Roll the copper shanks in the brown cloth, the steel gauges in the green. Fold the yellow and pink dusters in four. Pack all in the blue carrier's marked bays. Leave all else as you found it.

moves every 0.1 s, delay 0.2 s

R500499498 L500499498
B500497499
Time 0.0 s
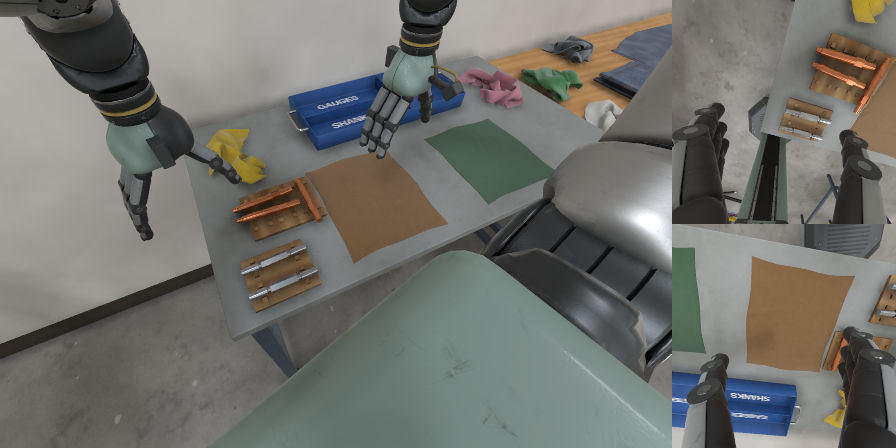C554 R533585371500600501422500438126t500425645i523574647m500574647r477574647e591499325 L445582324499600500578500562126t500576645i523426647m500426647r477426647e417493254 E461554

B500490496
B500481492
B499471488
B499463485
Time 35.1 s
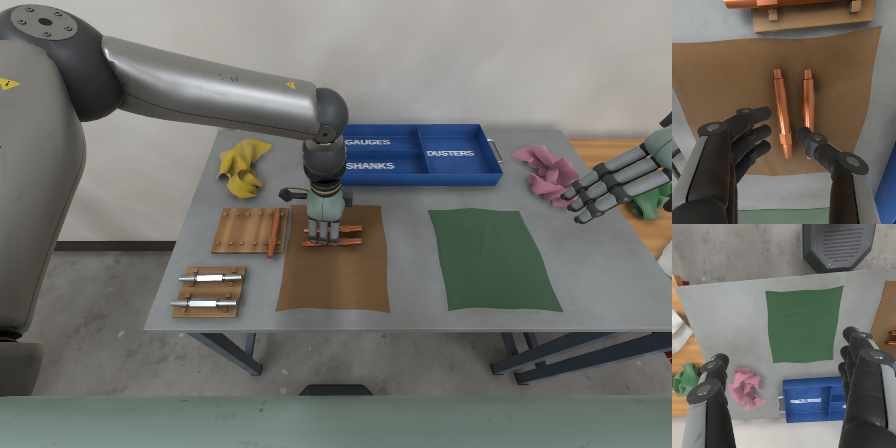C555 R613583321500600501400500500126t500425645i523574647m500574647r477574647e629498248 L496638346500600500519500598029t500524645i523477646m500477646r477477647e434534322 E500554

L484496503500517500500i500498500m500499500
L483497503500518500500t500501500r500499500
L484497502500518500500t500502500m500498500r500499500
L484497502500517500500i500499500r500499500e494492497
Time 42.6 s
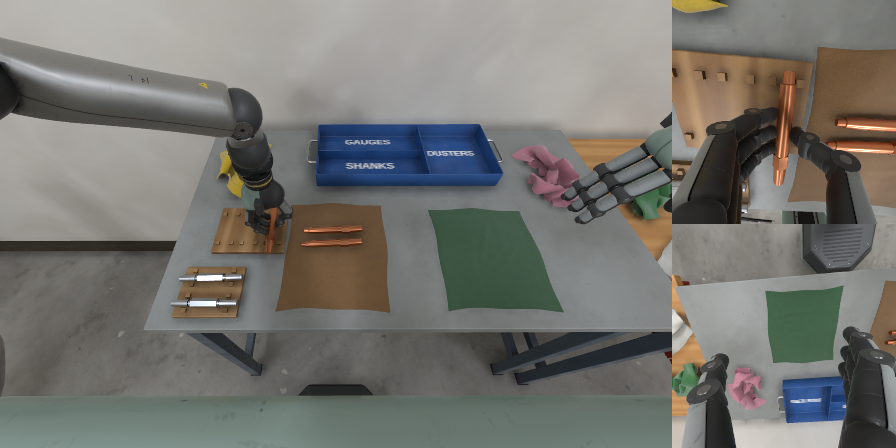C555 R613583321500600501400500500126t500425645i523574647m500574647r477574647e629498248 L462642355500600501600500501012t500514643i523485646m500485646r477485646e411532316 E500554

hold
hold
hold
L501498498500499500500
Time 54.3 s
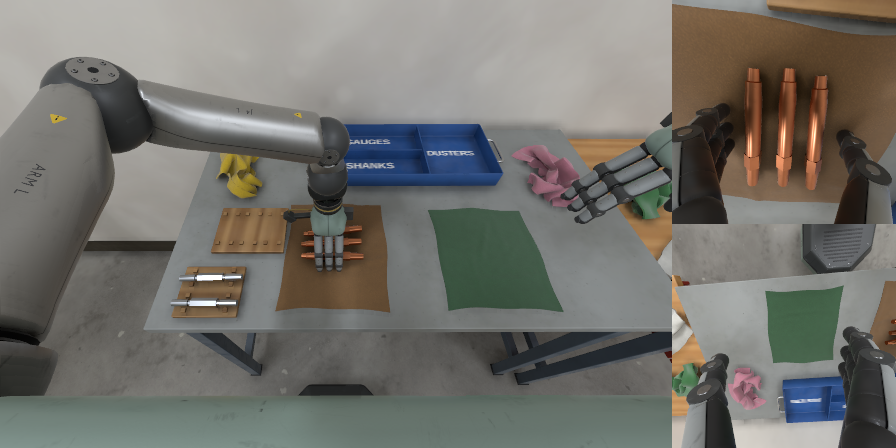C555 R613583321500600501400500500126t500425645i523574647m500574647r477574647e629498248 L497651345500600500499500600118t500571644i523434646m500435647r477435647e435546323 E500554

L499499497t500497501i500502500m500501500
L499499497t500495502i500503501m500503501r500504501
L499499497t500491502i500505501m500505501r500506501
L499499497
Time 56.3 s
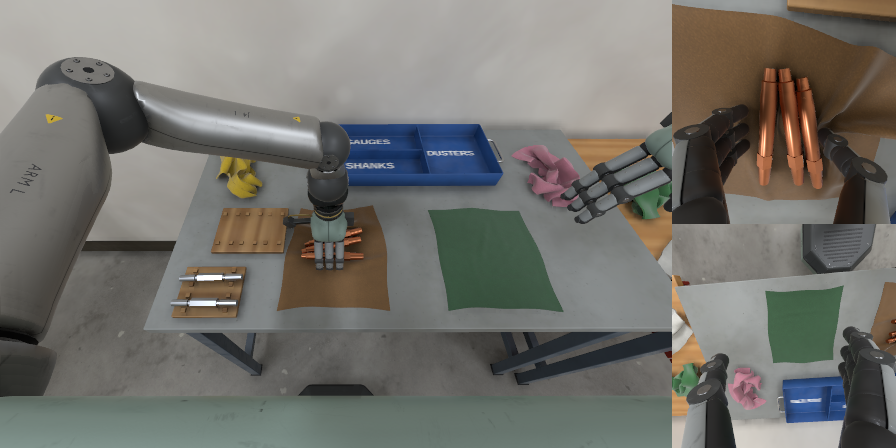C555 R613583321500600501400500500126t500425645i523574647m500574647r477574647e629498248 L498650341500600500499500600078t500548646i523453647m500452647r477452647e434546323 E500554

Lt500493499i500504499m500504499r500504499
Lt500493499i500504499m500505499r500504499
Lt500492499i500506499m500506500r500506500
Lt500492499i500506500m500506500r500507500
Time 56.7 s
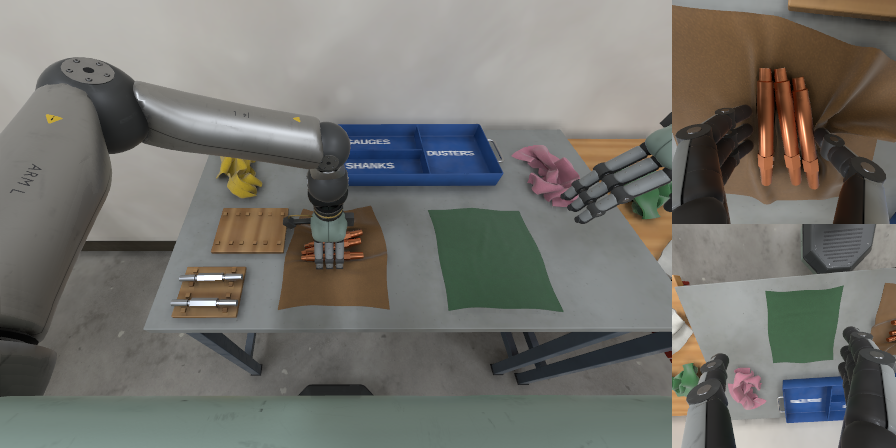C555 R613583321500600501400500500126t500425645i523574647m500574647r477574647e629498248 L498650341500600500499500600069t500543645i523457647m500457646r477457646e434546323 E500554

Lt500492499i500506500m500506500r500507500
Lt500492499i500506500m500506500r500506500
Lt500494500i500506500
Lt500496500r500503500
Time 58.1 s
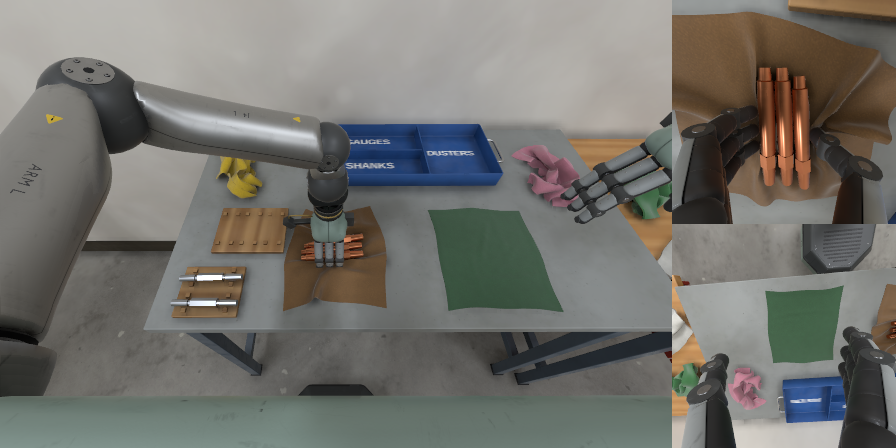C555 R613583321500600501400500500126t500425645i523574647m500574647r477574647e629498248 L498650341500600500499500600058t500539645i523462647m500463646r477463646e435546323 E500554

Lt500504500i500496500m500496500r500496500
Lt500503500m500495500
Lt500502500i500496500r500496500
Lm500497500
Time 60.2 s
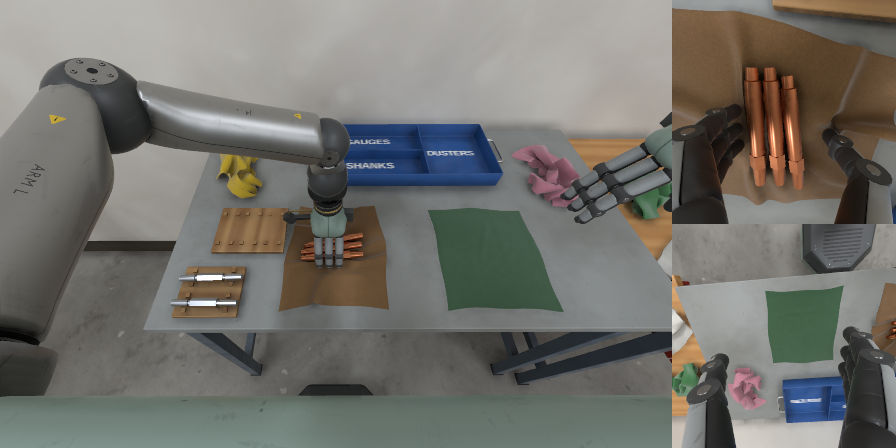C555 R613583321500600501400500500126t500425645i523574647m500574647r477574647e629498248 L497650344500600500499500600093t500555645i523444647m500444647r477445647e435546323 E500554

Lt500511499i500491499m500491499r500492500
Lt500514497r500488499
L499499500t500514497i500495500m500495500r500488499
Lt500509499r500491499
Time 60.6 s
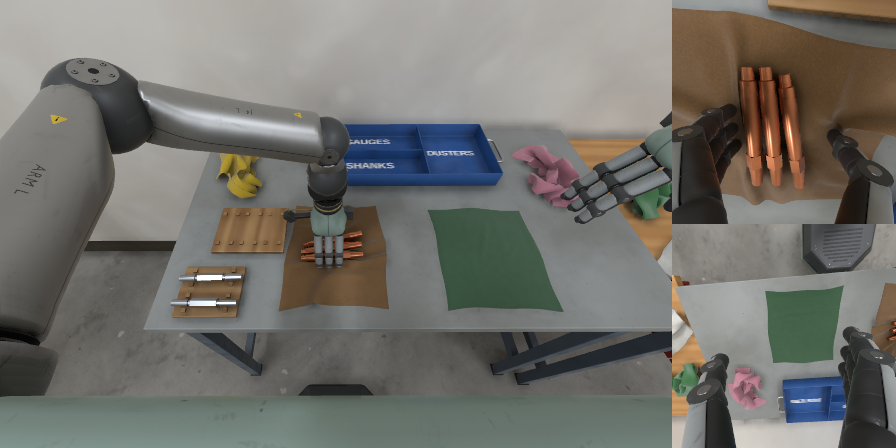C555 R613583321500600501400500500126t500425645i523574647m500574647r477574647e629498248 L497651345500600500499500600106t500562645i523438646m500438646r477440647e435546323 E500554

L500499499t500500501r500499500
Lt500496502r500503500
Lt500495502r500504501
hold
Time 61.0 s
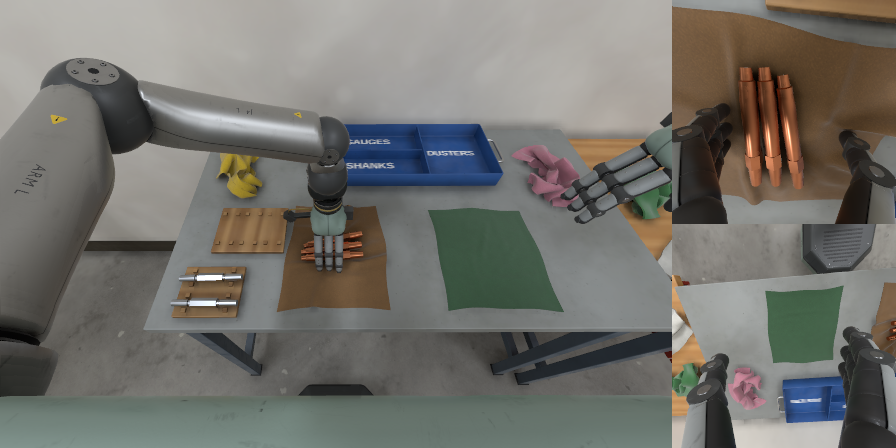C555 R613583321500600501400500500126t500425645i523574647m500574647r477574647e629498248 L497651346500600500499500600123t500574643i523433646m500433646r477428646e436546323 E500554

Lr500501500
Lr500501500
L499497499t500498500i500502500m500502500r500502500
L499486499t500497501i500502501m500502501e498489500
L499477499t500494502i500504501m500504501r500503501e497483499
L498478499t500499500i500502500m500502500r500502500
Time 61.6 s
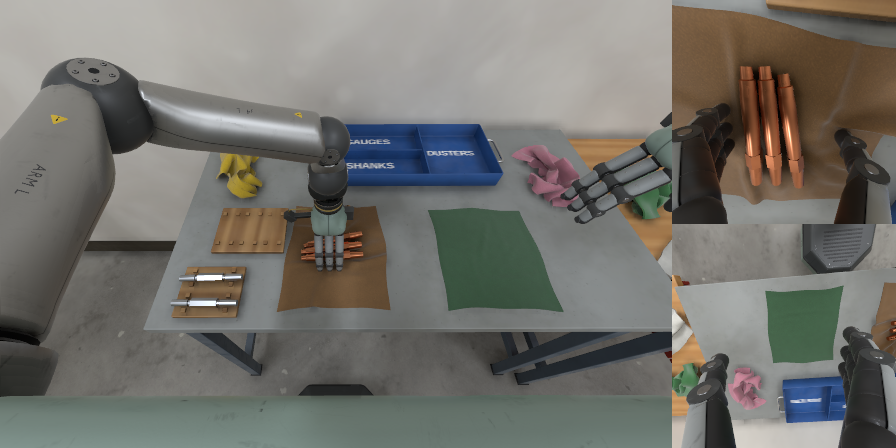C555 R613583321500600501400500500126t500425645i523574647m500574647r477574647e629498248 L498650346500600500499500600118t500569645i523433646m500433646r477433647e435546323 E500554

L497485499t500497500i500504500m500504500r500505500
L497488503t500498499i500504500m500504500
L495490505t500497499i500504500m500504500r500504500
L493491506i500504500m500504500r500504500
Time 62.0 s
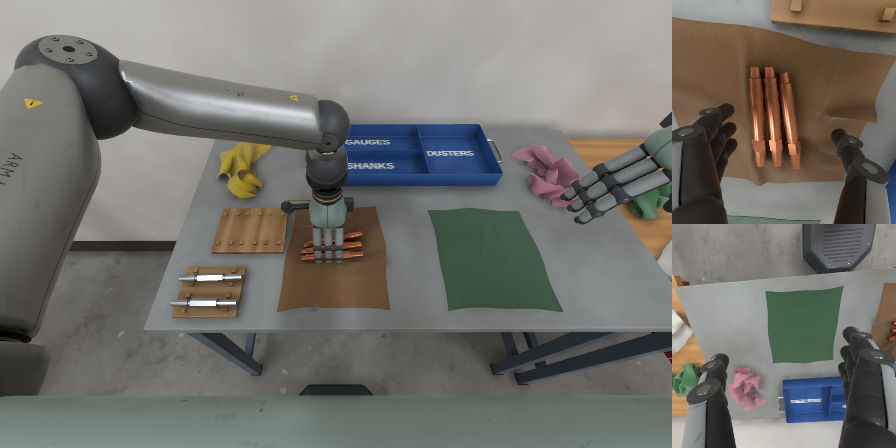C555 R613583321500600501400500500126t500425645i523574647m500574647r477574647e629498248 L497642346500600500499500600111t500566646i523437647m500437647r477437647e434540323 E500554

L493491506t500497500i500504500m500504500r500504500
L492492507t500497500i500504500m500505500r500504500
L491493508t500495500i500505500m500505500r500504500
L491494509i500505500m500505500r500505500
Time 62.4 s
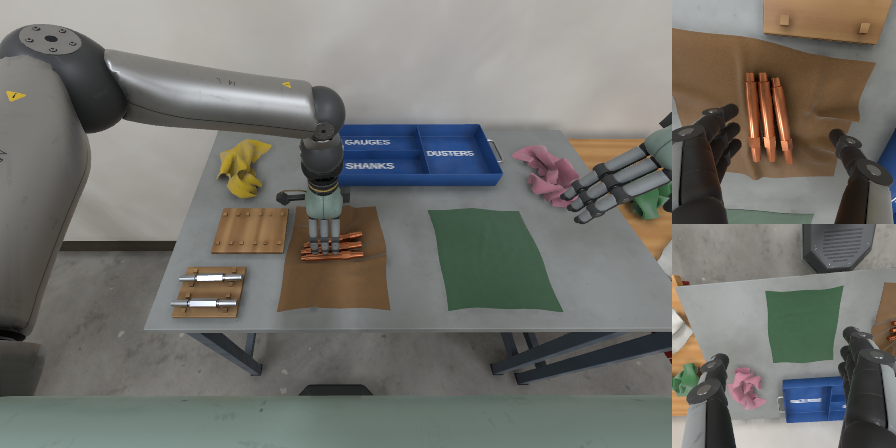C555 R613583321500600501400500500126t500425645i523574647m500574647r477574647e629498248 L495638348500600500499500600103t500562645i523442647m500442647r477442647e432538322 E500554

L490494511t500495500i500505500m500505500r500505500
L490495511i500505500m500505500r500505500
L490496510t500495500i500505500m500505500r500505500
L490496509t500493500i500505500m500504500r500505500
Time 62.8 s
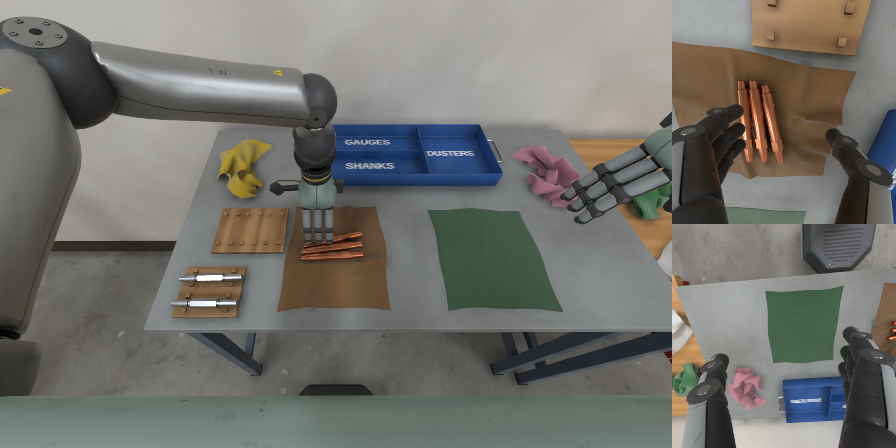C555 R613583321500600501400500500126t500425645i523574647m500574647r477574647e629498248 L491636353500600500499500600093t500558645i523447647m500448647r477447647e431537322 E500554

L490497510t500495500i500505500m500505500r500505500
L491498510t500493500i500505500m500505500r500505500
L491498509t500496500i500505500m500505500r500505500
L491499509i500505500m500504500r500505500
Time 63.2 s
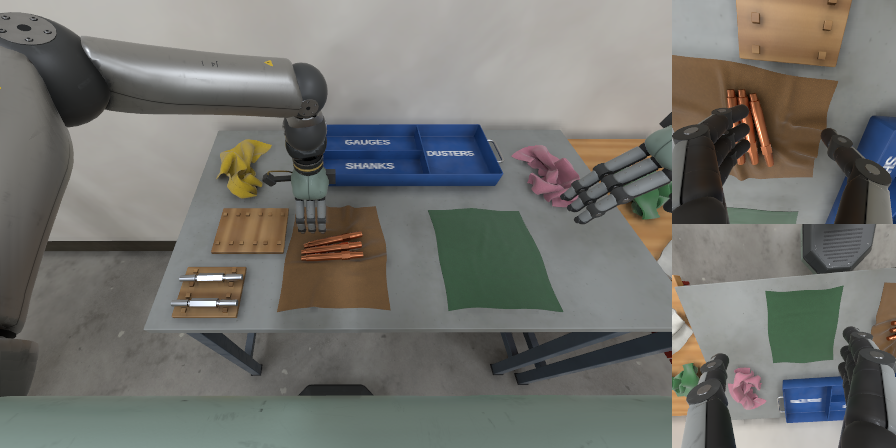C555 R613583321500600501400500500126t500425645i523574647m500574647r477574647e629498248 L487634358500600500499500600082t500552645i523453647m500453647r477453647e429536321 E500554

L492501509t500496500i500505500m500505500r500505500
L492503510t500492500i500504500m500505500r500505500
L491505510t500494500i500505500m500505500r500505500
L491506510t500493500i500505500m500504500r500505500
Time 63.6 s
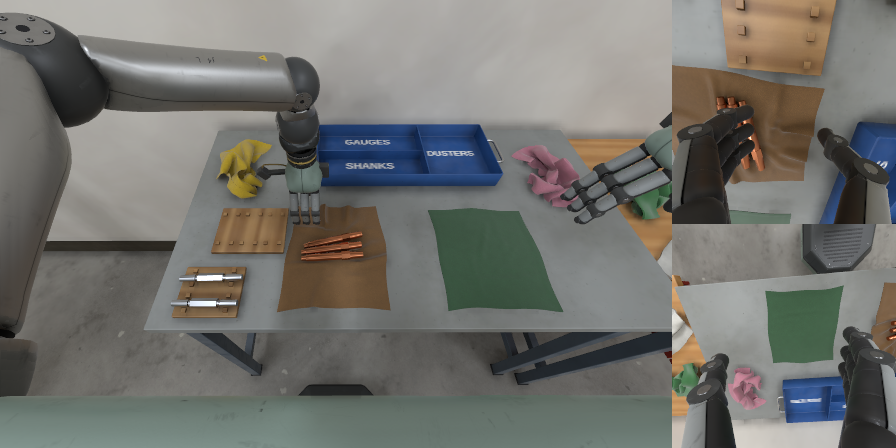C555 R613583321500600501400500500126t500425645i523574647m500574647r477574647e629498248 L484634362500600500499500600073t500548645i523459647m500458647r477458647e429536321 E500554

L492505509i500505500m500505500r500505500
L494504506t500495500i500504500m500505500r500505500
L496502503t500495500i500503500r500503500
L498501501t500495500m500502500
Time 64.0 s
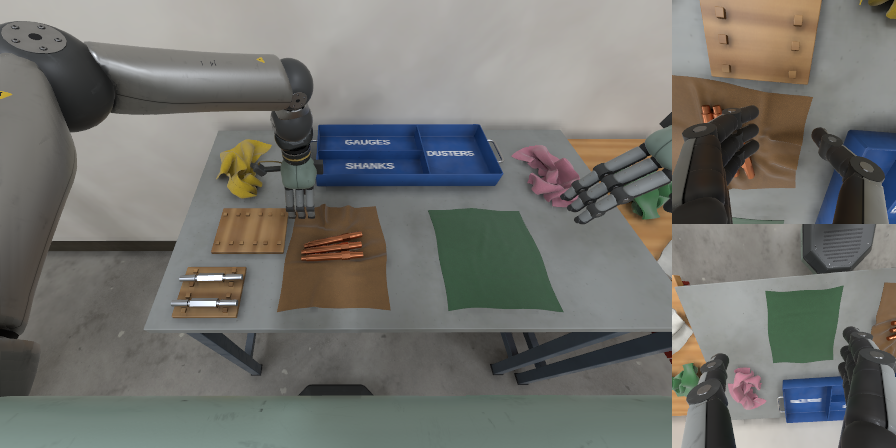C555 R613583321500600501400500500126t500425645i523574647m500574647r477574647e629498248 L481637367500600500499500600060t500541645i523464647m500464647r477464647e429538322 E500554

Lt500498500r500501500
Lt500495499i500503499m500503499r500503499
Lt500499500i500501500m500501500r500501500
Lt500499500m500499500
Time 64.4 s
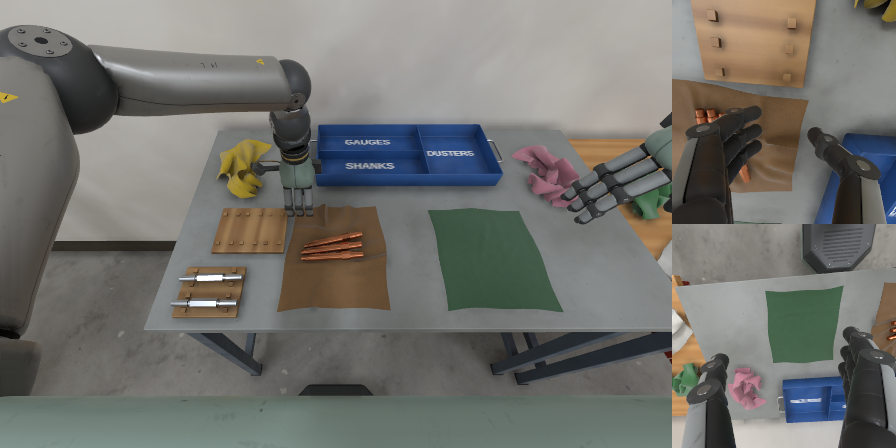C555 R613583321500600501400500500126t500425645i523574647m500574647r477574647e629498248 L480638368500600500499500600051t500536645i523467647m500467647r477467647e430538322 E500554

Lm500499500r500499500
R501501498501501500500 Lm500499500
R502502497501502501500
R503504496501502502500
R505506496502502503500
R505508496503503503500
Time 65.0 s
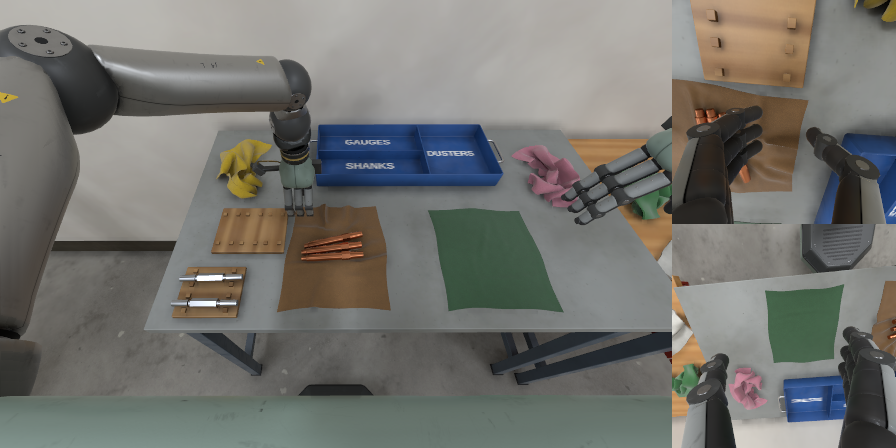C555 R613584320499600501400499501126t500425645i523574647m500574647r477574647e630499247 L480638368500600500499500600050t500535645i523467647m500467646r477467646e430538322 E500554

R505510496503503504500
R505512496503503505500
R504515496503503507500 L499499499
R502516497503502508500
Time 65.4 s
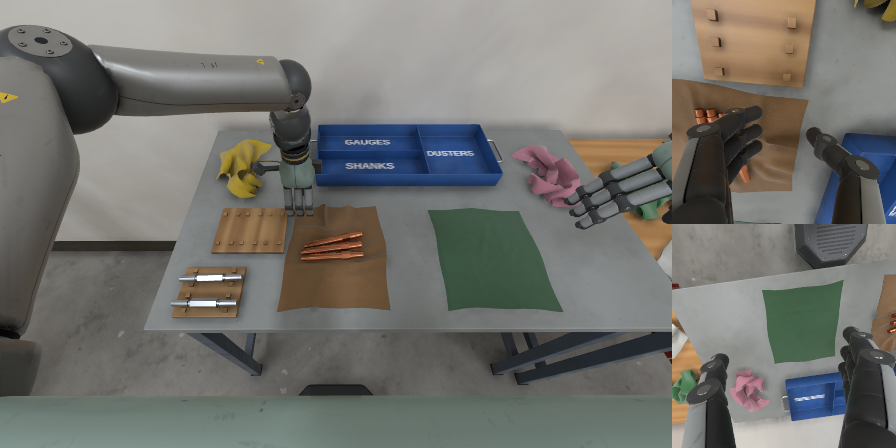C555 R616588319494600505400494505126t500425645i523574647m500574647r477574647e635506243 L480638368500600500499500600050t500535645i523467647m500467646r477467646e429538322 E500554

R500518498503501510500
R497520499503500511500
R492522501503499512500e511534498
R487524504503497512500e510538503
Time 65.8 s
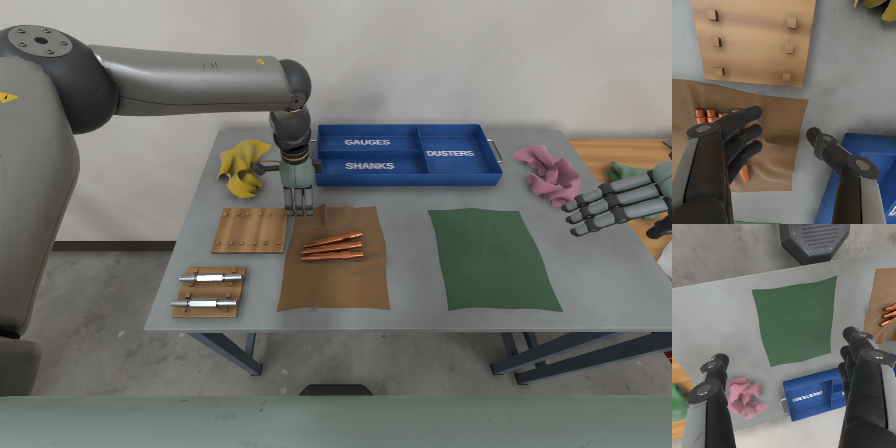C555 R617595319482598510402481508126t500425645i523574647m500574647r477574647e641518238 L480638368500600500499500600050t500535645i523467647m500467646r477467646e429538322 E500554

R482526507503496512500e509541507
R476526509504494512500e507543510
R470525511504493513500e505544514
R463524513504491513500
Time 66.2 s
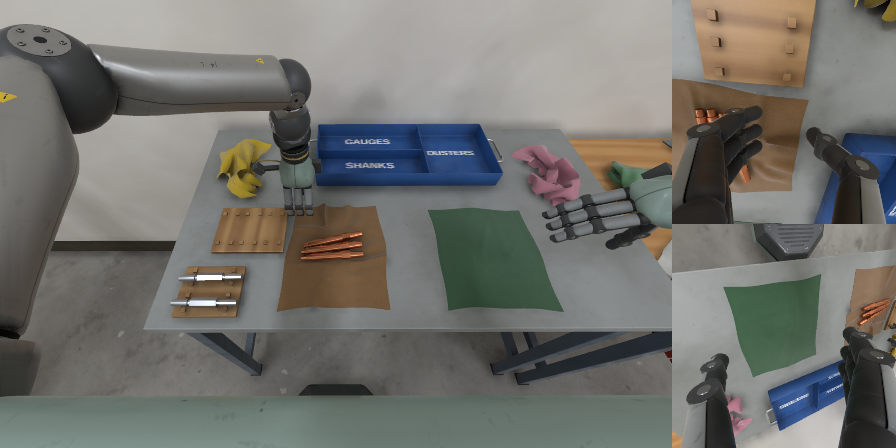C555 R612606321464592513407463503126t500425645i523574647m500574647r477574647e645533238 L480638368500600500499500600050t500535645i523467647m500467646r477467646e429538322 E500554

R457523516505489512500e500543525
R452520517505487511500e496540531
R448516519505486510500e492534537
R443512519505484508500e488528543
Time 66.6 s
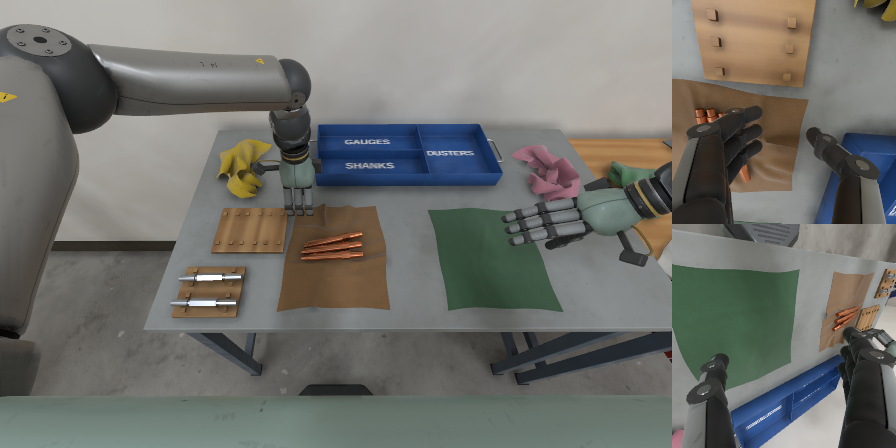C555 R597617327445583512417446488126t500425645i523574647m500574647r477574647e647551245 L480638368500600500499500600050t500535645i523467647m500467646r477467646e429538322 E500554

R442510516506483507500e485523544
R442507515507482505500e482517545
R442505513507482503500e479510548
R443502512507481501500e475504550
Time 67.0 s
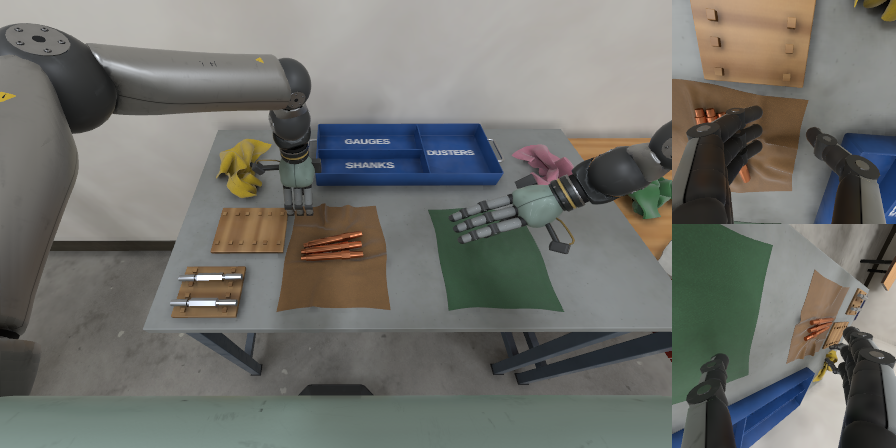C555 R573623336432574503430437465126t500425645i523574647m500574647r477574647e642564262 L480638368500600500499500600050t500535645i523467647m500467646r477467646e429538322 E500554

R446500510507480500500e472497550
R451499507508480498500e471490547
R456499506509480496500e469484545
R462499506509481494500e468477540
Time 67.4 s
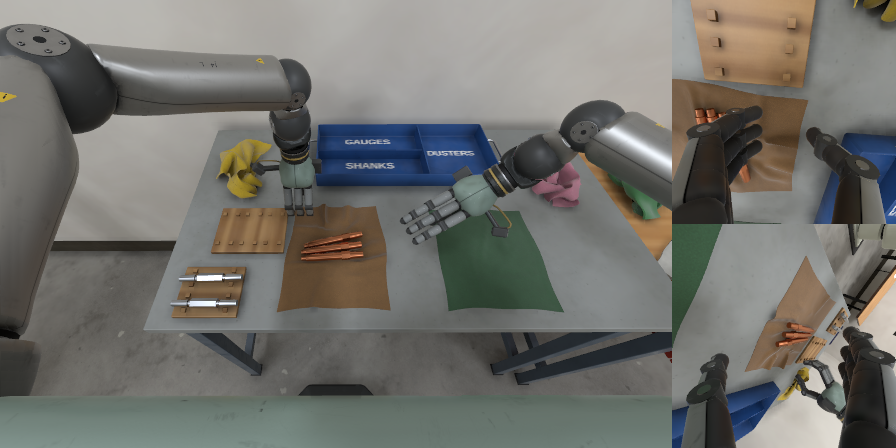C555 R548625341432572490446440440126t500425645i523574647m500574647r477574647e632566283 L480638368500600500499500600050t500535645i523467647m500467646r477467646e429538322 E500554

R467498506509482492500e466473538
R475498506509483491500e467472534
R482498507509484490500e467469528
R488497509510485489500e466467524 Le503499500
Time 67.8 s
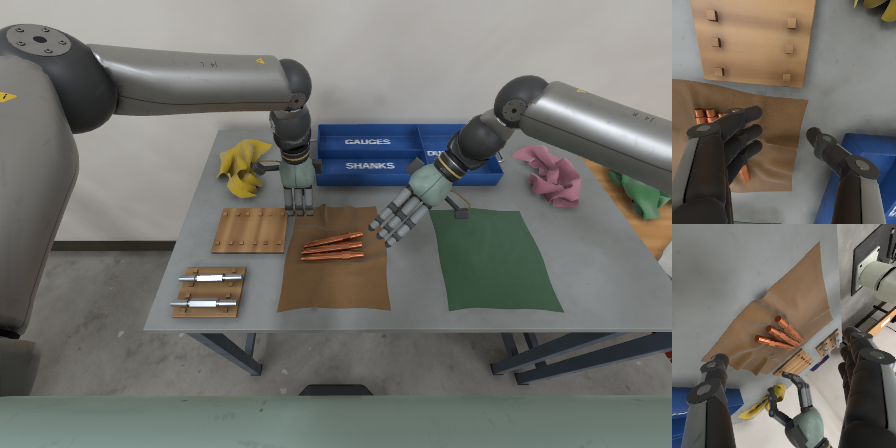C555 R531625344443580480463454420126t500425645i523574647m500574647r477574647e619556300 L480638368500600500499500600050t500535645i523467647m500467646r477467646e430538321 E500554

R492496511510485488500e465466521
R497495511509487488500e466467516
R502494513509489488500e469468511
R505492514509490489500e470469508
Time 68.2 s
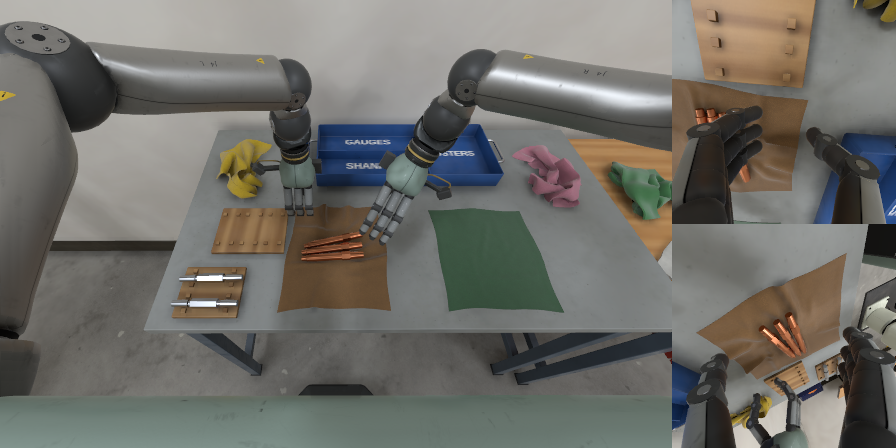C555 R526625349461590481478471407126t500425645i523574647m500574647r477574647e605543310 L480638368500600500499500600050t500535645i523467647m500467646r477467646e430538321 E500554

R507490515508491489500e471471506
R508490514508492489500e475474503
R508489513507493490500e477476501
R509488513506494491500e479479500
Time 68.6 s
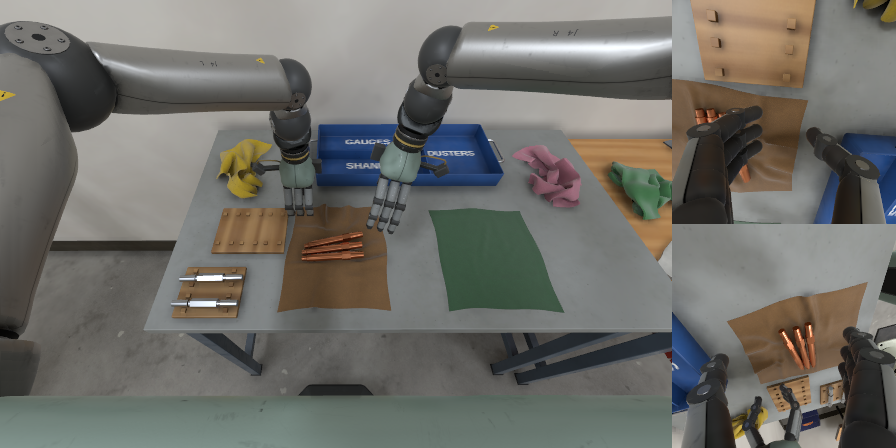C555 R528622356480597488490486402126t500425645i523574647m500574647r477574647e593528314 L480638368500600500499500600050t500535645i523467647m500467646r477467646e430538321 E500554

R509489512505496492500e482484500
R507491509505497494500e485488500
R506492507504497495500e488490499
R504494504503498496500e490494500
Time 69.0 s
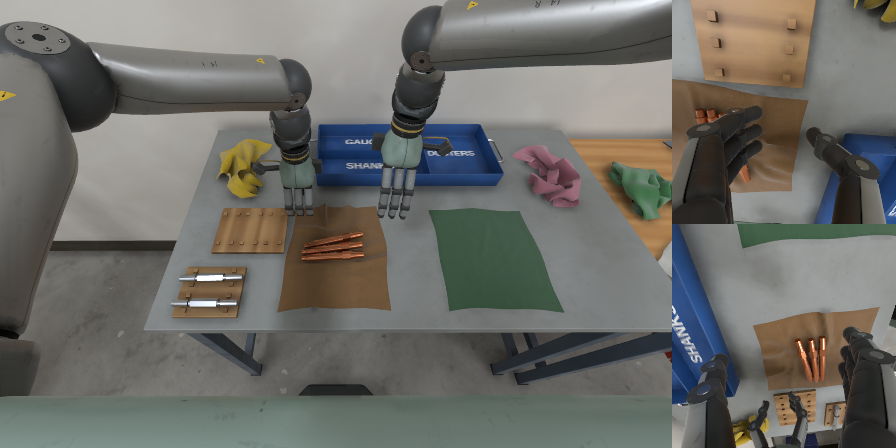C555 R532618362494600496497496400126t500425645i523574647m500574647r477574647e585519314 L480638368500600500499500600050t500535645i523467647m500467646r477467646e430538321 E500554

R503496502e493497501
Re496500501
hold
hold
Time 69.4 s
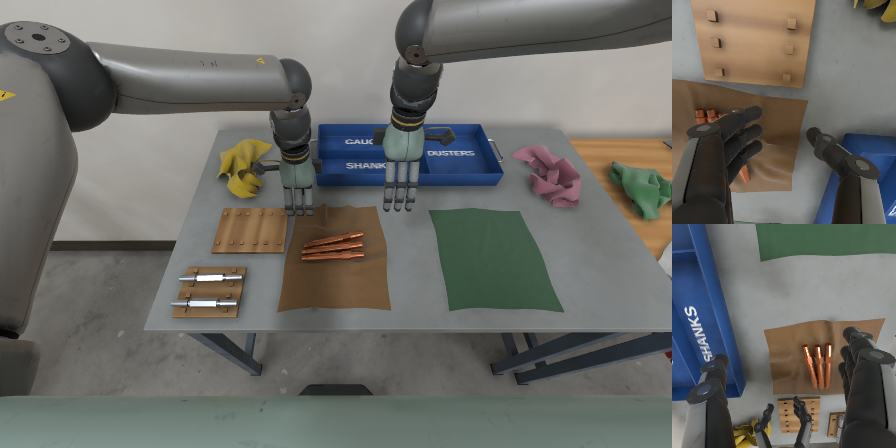C555 R534615365500600500500500400126t500425645i523574647m500574647r477574647e582515313 L480638368500600500499500600050t500535645i523467647m500467646r477467646e430538321 E500554

hold
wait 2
R500498497
hold
hold
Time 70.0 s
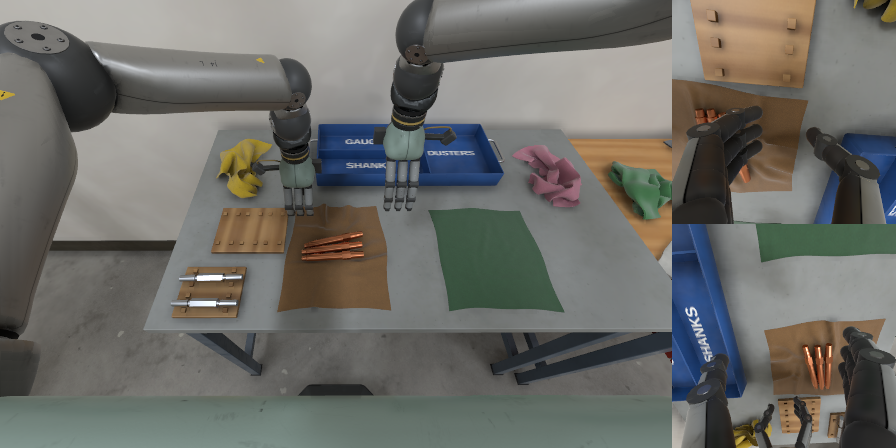C555 R535615365500600500500500400126t500425645i523574647m500574647r477574647e582515313 L480637368500600500499500600050t500535645i523467647m500467646r477467646e430537321 E500554

hold
Rt500502500i500498500m500498500r500498500
R499500499t500504502i500498501m500498501r500498501
Rt500501500i500499500m500499500r500499500
Rt500502501i500499500m500499500r500499500
Rt500510503i500495502m500495502r500495502 Lt500499500
R499500499t500501499i500499499m500499499r500499499
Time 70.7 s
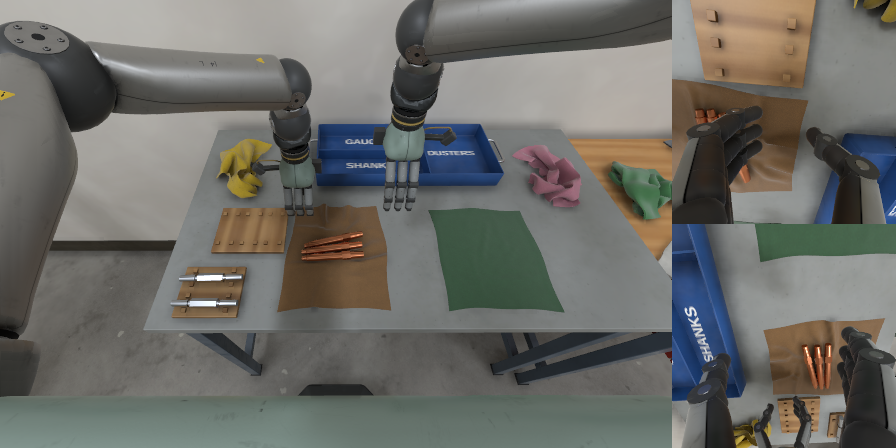C555 R534615364500600500500500400126t500427646i523572647m500572647r477572647e582515313 L480637368500600500499500600050t500535645i523467647m500467646r477467646e430537321 E500554

R498501499t500501498i500497499m500497499r500497499
R498501499t500499498
R498501500t500502498i500496499m500496499r500496499 Lt500499500i500501500m500501500
R497502500t500503500i500495500m500495500r500495500 L501499498t500495499i500503500m500502500r500502500
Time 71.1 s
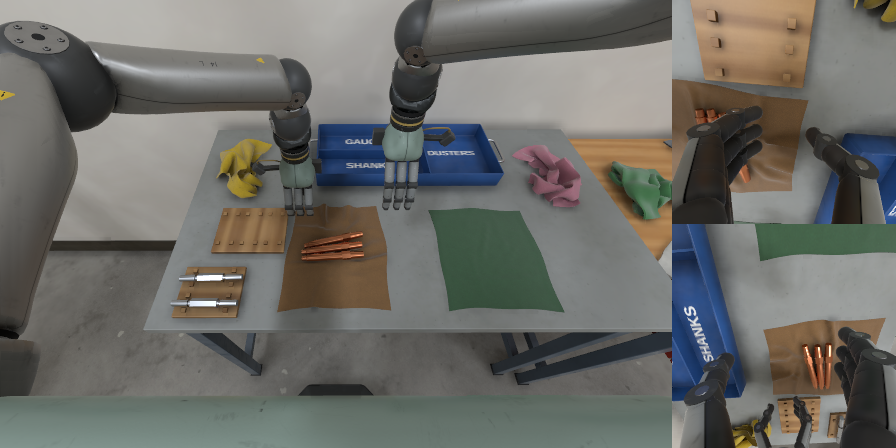C555 R534615364500600500500500400120t500431646i523568647m500568647r477568647e582515313 L480637368500600500499500600050t500535645i523467647m500467646r477467646e430537321 E500554

R497503499t500504500i500495500m500495500r500495500 Lt500499500i500501500m500501500r500501500
R497503499t500503500i500496500m500496500r500496500
R497503500t500503500i500495500m500495500r500495500
R496504500t500503500i500496500m500496500r500496500
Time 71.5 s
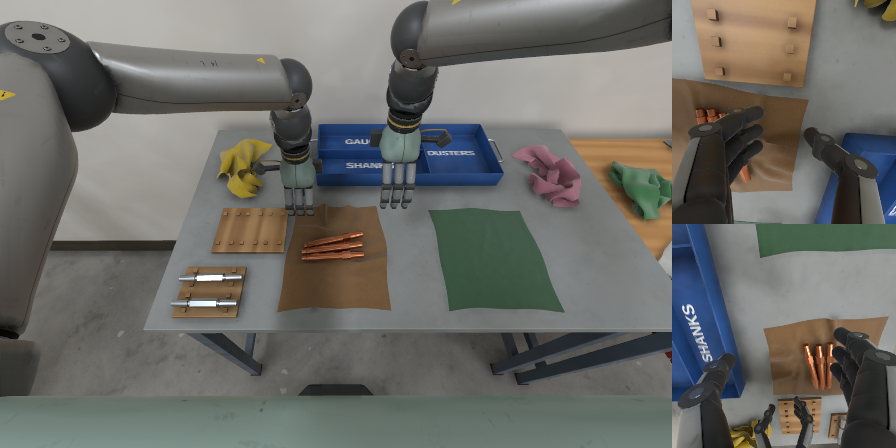C555 R533617365500600500500500400111t500434645i523563647m500563647r477563647e581516313 L481637368500600500499500600047t500533645i523469647m500468646r477468646e430537321 E500554

R496504500t500505500i500495500m500495500r500495500 L500500499
R496504500t500503500i500496500m500496500r500496500
R496505500t500505499i500495500m500495500r500495500 Lt500499500m500501500r500501500
R495506500i500495500m500495500r500495500 L501499498
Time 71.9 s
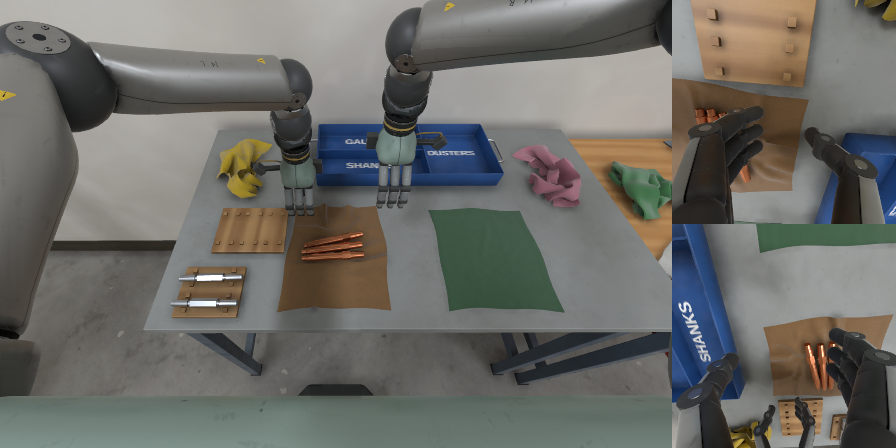C555 R531619365500600500500500400102t500438645i523557646m500557646r477557646e579517314 L481638368500600500499500600047t500533645i523469647m500468646r477468646e430538321 E500554

R495506500t500505499i500495500m500495500r500495500
R495505500t500503500i500496500m500496500r500496500
R496506500t500506500i500495500m500495500r500495500 Li500501500m500501500r500501500
R496507500t500504500i500495500m500495500r500495500
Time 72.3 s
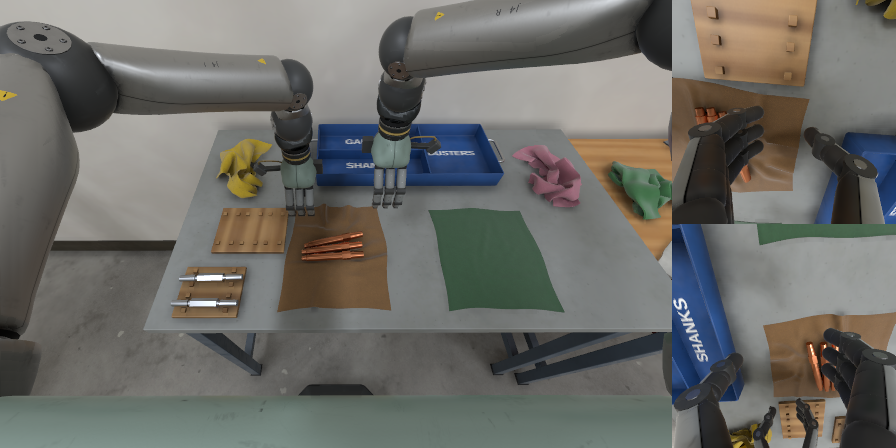C555 R529622366500600500500500400091t500443645i523552646m500552646r477552646e577519316 L481638368500600500499500600046t500533645i523469647m500469646r477469646e430538321 E500554

R496507500t500506500i500495500m500495500r500495500 L501500498
R495507500i500496500m500496500r500496500
R495507500t500506500i500495500m500495500r500495500 Lt500499500i500501500r500501500
R496508499t500504500i500495500m500495500r500495500
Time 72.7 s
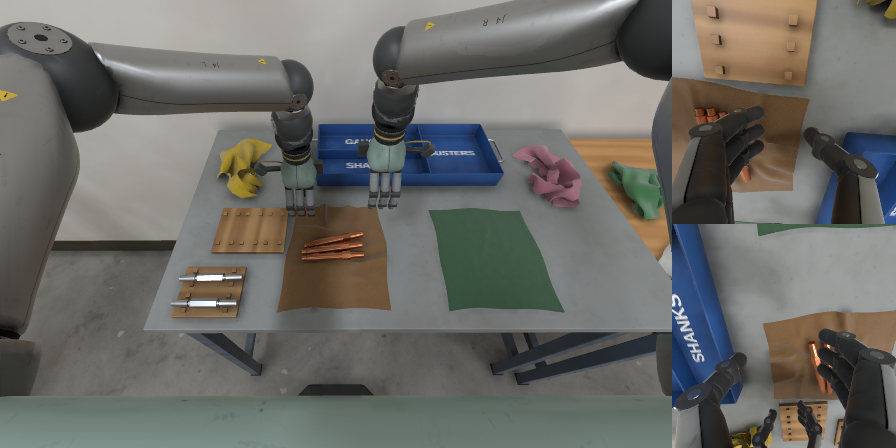C555 R527625367500600500500500400081t500448645i523547646m500547646r477547646e575521317 L481638367500600500499500600045t500532645i523469647m500470646r477469646e430538321 E500554

R496508499t500506500i500495500m500495500r500495500 L500500499
R496508500t500504500i500495500m500495500r500495500 Lm500501500
R496509500t500506500i500495500m500495500r500495500
R496509499i500495500m500495500r500495500 L500500498
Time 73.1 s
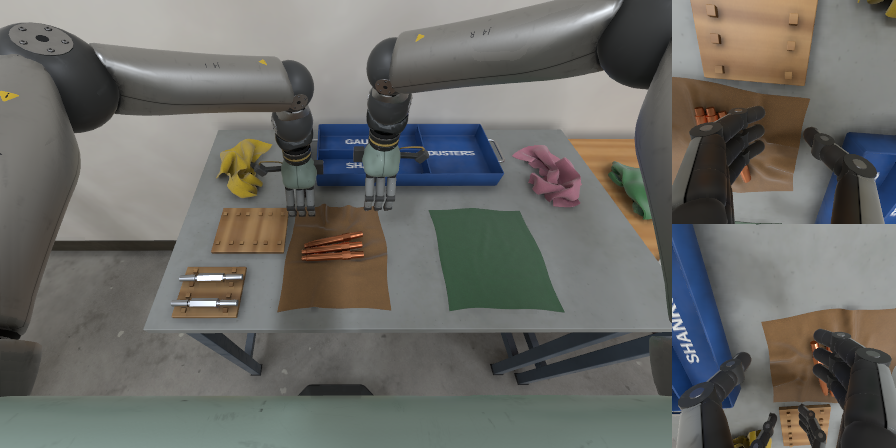C555 R525629367500600500500500400071t500453645i523541646m500541646r477541646e573524318 L481638367500600500499500600045t500532645i523470647m500470646r477470646e431538321 E500554

R496509499t500507500i500495500m500495500r500495500 Lt500499500i500501500
R497509499i500496500m500496500r500496500 Lt500495499i500503500m500502500r500502500
R497511499t500507500i500495500m500495500r500495500 L500502498t500498500i500502500
R497515499i500495500m500495500r500495500 L500506498t500497500
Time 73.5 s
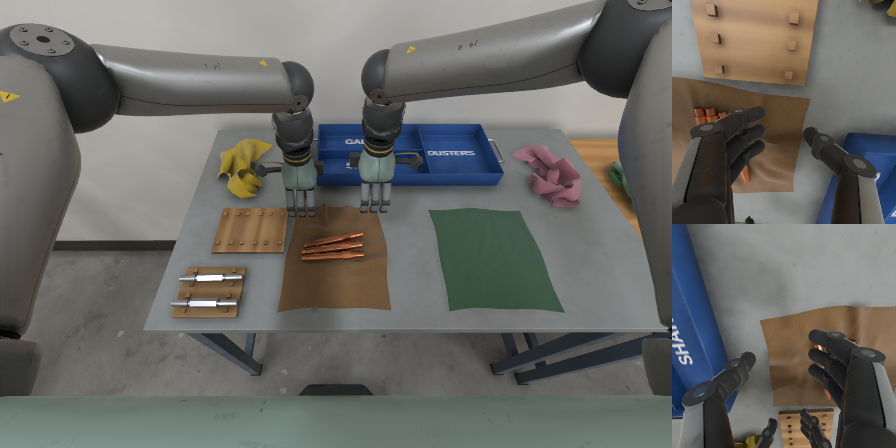C555 R524633367500600500500500400059t500459645i523536646m500536646r477536646e572527319 L481638367500600500499500600043t500531645i523470647m500470646r477470646e431538321 E500554

R497519498t500505500i500495500m500495500r500495500 L500511498t500500501i500501500
R497523498500499500500t500505500i500495500m500495500r500495500 L500516498500500499500t500499500
R497523499t500505500i500495500m500495500r500495500 L500517498t500496499i500503500m500502500r500502500
R497518499t500505500i500495500m500495500r500495500 L500514499t500498500
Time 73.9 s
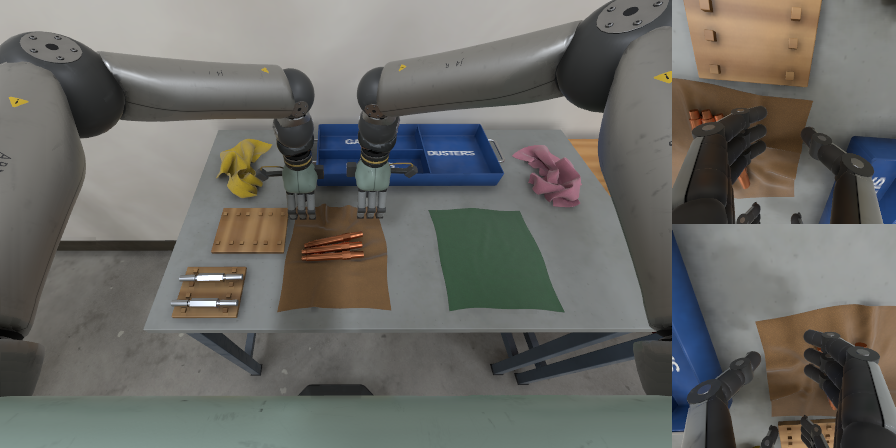C555 R522641367500600500500500400048t500464645i523530646m500530646r477530646e570531320 L482642367500600500499500600039t500529645i523472647m500472646r477472646e431540322 E500554

R498510499t500505500i500497500m500497500r500497500 L500509499t500498500i500501500m500501500r500501500
R500504498t500505500 Lt500495499i500502499m500502500r500502500
Rt500502500i500499500m500499500r500499500 Lt500500501i500501500
Rt500507498i500496499m500496499r500496499 Lt500501500
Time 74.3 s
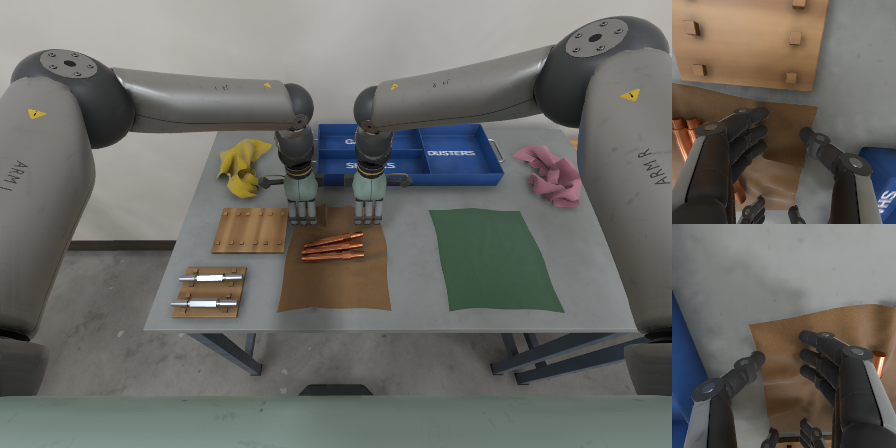C555 R521648367500600500501500400038t500470645i523525646m500525646r477525646e568537321 L482648367501600500499500600035t500527645i523475647m500474646r477473646e431544322 E500554

R500499499t500502500i500500501m500500501r500500501
Rt500504499i500499500m500499500r500499500 Lt500501500
Rt500499501i500502501m500502501r500502501
R500499499i500501500m500501500r500501500 L501499498
Rt500499501
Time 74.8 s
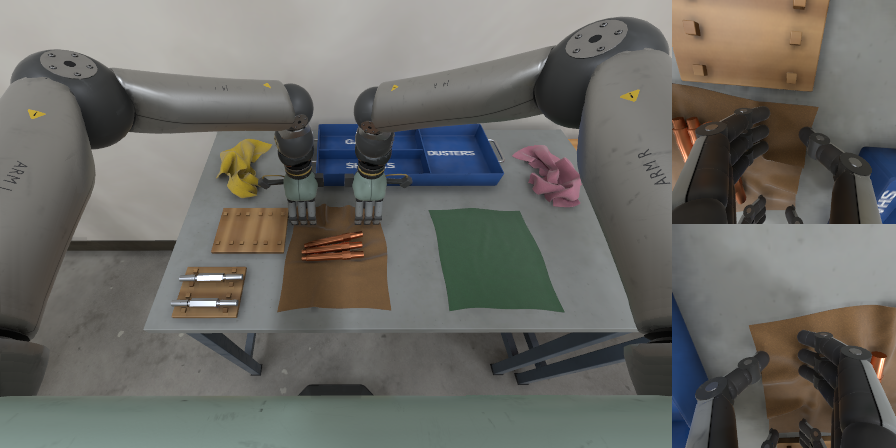C555 R522648367500600500501500400032t500474644i523524647m500524647r477524647e568537322 L482648367501600500499500600034t500527645i523475647m500475646r477475646e431544322 E500554

hold
hold
R501501499 L500502499
R502503499 L500504499
R502504499 L500504499
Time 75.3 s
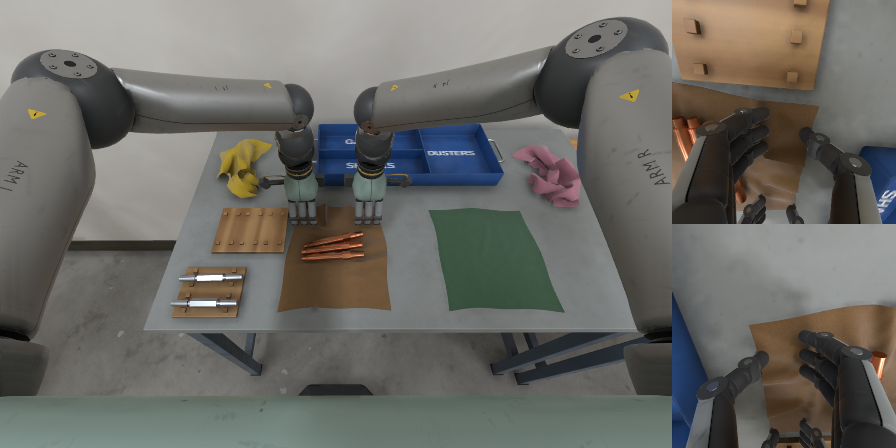C555 R521648367500600500501500400034t500473645i523525647m500525647r477525647e568537322 L482648367501600500499500600034t500527645i523475647m500475646r477475646e431544322 E500554

R501504499 L500504499
R501503499
hold
Li500499500
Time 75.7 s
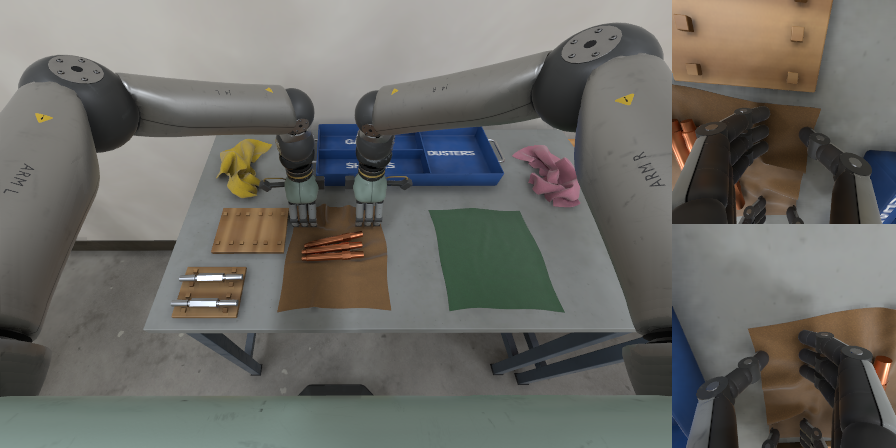C555 R522650367500600500501500400034t500473645i523525647m500525647r477525647e568538322 L482650367501600500499500600034t500527645i523476646m500475646r477475646e432545322 E500554

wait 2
R500500499 L499501499
R500501499
R500501499
R500502499 L500502499
hold
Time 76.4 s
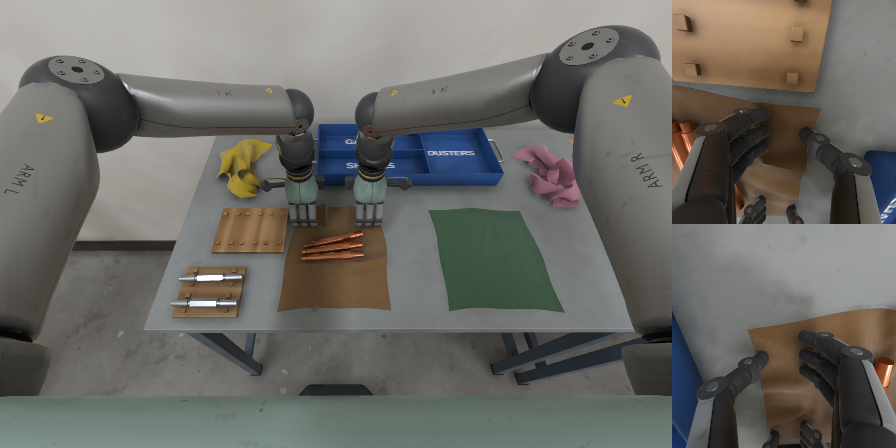C555 R522651368500600500501500400034t500473645i523525647m500525647r477525647e567539322 L482650367501600500499500600034t500527645i523475646m500475646r477475646e432545322 E500554

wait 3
Li500499501
Lt500501501
hold
hold
R500502498t500502500i500499500m500499500r500499500 Lt500499500r500499500
Rt500507498i500496499m500496499r500496499 L500502498t500494499i500503500m500503500r500503500
R500501497t500514496i500492498m500492498r500492498 Lt500486495i500508498m500507498r500507498
Rt500522492i500488497m500488497r500488497 L500501497t500477491i500513497m500512497r500512497
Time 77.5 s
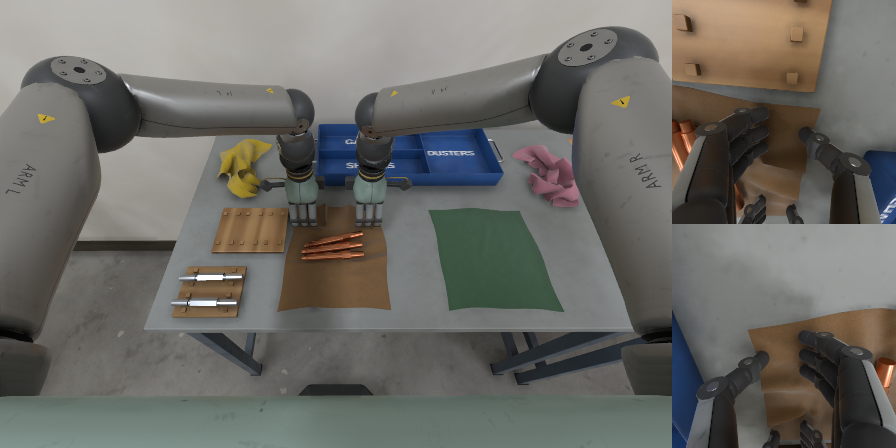C555 R522651368500600500501500400034t500474645i523525647m500525647r477525647e567539322 L482650368501600500499500600033t500526645i523475647m500475646r477475646e432546323 E500554

R500501498t500527487i500485495m500485495r500485495 Lt500472487i500516495m500516495r500516495
Rt500520491i500488497m500488497r500488497 L500500498t500480491
R500500497t500511496i500492498m500491498r500491498 L500500498t500492498i500507499m500507499r500507499
R501500497t500501502i500497500m500494499r500496500 L500500497t500518510i500493505m500495504r500493505
